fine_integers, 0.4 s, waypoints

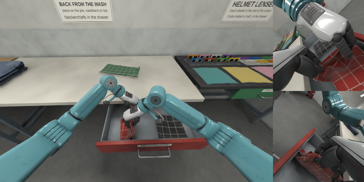R 437 24 817, 0 0 -100, -2 100 0, 0, tips 15 44 122, 25 54 125, 4 54 124. L 530 25 817, 0 0 -100, -2 100 0, 0, tips 16 -42 123, 19 -57 125, 4 -56 124. Base. Head 0 42. Camera 191 0 1276, 74 0 -67, 0 -100 0
43655,2393,81738,-357,31398,14,0,1504,4384,12243,2513,5373,12460,415,5380,12416,52958,2541,81699,-328,31409,-10,0,1556,-4227,12265,1905,-5735,12494,384,-5591,12441,0,0,0,-2,7356

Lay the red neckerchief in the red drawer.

43590,2413,81757,-363,31400,12,0,1833,6770,11049,1926,3704,11660,468,4590,12008,52983,2564,81704,-339,31399,-12,0,1871,-6591,11131,2005,-3835,11694,449,-4843,12111,-20,-1989,-13,-1,7384
